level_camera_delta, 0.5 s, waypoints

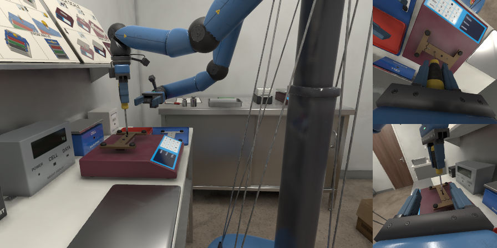R -178 151 976, -24 6 -97, -97 0 24, 70. L -229 118 848, 1 100 1, 27 0 -96, 31. Base. Camera 363, 0 25 97, 100 1 0

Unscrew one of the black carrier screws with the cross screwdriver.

R499500500500500500500 L497504501499377500469 B500500500
